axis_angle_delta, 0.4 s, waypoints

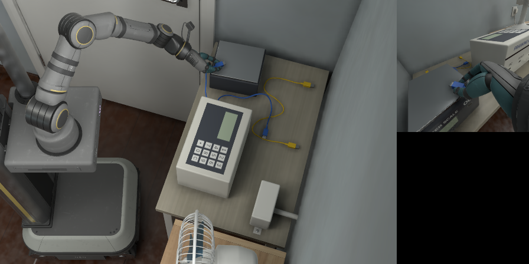R 576 252 103, 77 26 -59, 32 -95 0, 4, tips 14 28 104, 13 52 105, 6 38 52. Base. Camera 519 -780 1742, 0 43 -90, 100 0 0

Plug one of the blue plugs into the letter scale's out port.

position: -1.1 0.1 0.4; rotation: -0.02 -0.01 -1.00 3.0; gripper: 0.0; thumb: 0.1 1.3 -0.4; index: 0.2 -1.3 -0.4; middle: 0.0 0.0 0.1
base: 0.0 0.0 0.0
